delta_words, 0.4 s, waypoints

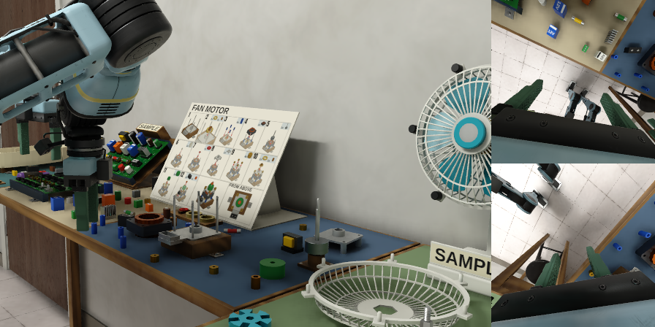R -286 282 1015, 0 100 0, 1 0 100, 50. L -471 200 1298, 0 100 0, 81 1 -59, 110. Base. Camera 371, 0 17 99, 100 -1 0

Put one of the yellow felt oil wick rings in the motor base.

R left 4 down 9 away 5 cw 10 L right 0 tipaway 0
